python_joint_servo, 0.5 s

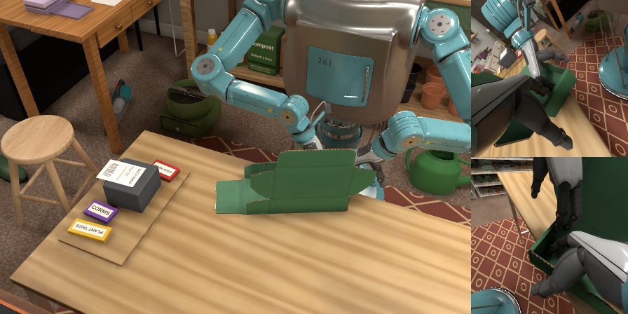R joints 78 22 -87 107 62 -61 62, 406 55 751, -47 19 -86, 78 55 -30, 75, tips 15 2 124, 21 92 126, 4 92 125. L joints 57 41 -43 112 77 -87 -31, 462 158 801, -1 14 -99, -10 98 14, 96, tips 15 12 123, 21 -96 127, 4 -106 125. Torso joints 186. Base. Camera 1398 247 1728, -66 -32 -68, -42 91 -2
right.servo_j([1.358, 0.383, -1.520, 1.864, 1.074, -1.061, 1.078])
right.gripper.move(0.075)
right.move_thumb(0.015, 0.002, 0.124)
right.move_index(0.021, 0.092, 0.126)
right.move_middle(0.004, 0.092, 0.125)
left.servo_j([0.990, 0.723, -0.752, 1.962, 1.338, -1.510, -0.532])
left.gripper.move(0.096)
left.move_thumb(0.015, 0.012, 0.123)
left.move_index(0.021, -0.096, 0.127)
left.move_middle(0.004, -0.106, 0.125)
torso.move(0.186)
base.move(0.000, 0.000, 0.000)

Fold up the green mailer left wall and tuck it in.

right.servo_j([1.353, 0.380, -1.525, 1.854, 1.081, -1.064, 1.077])
right.gripper.move(0.078)
right.move_thumb(0.015, 0.003, 0.124)
right.move_index(0.021, 0.091, 0.126)
right.move_middle(0.002, 0.098, 0.126)
left.servo_j([0.921, 0.895, -0.635, 2.181, 1.381, -1.498, -0.311])
left.move_index(0.021, -0.105, 0.124)
